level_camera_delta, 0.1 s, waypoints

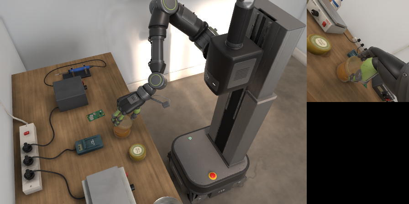R -119 809 642, -33 94 -6, -79 -31 -53, 64, tips 16 10 113, 26 91 112, 7 89 114, -12 48 55, -26 45 51. Camera 885, 0 74 68, 100 0 0

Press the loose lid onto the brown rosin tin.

R497518503501501499486t506548485i499481501m500473495r500499500l500500500
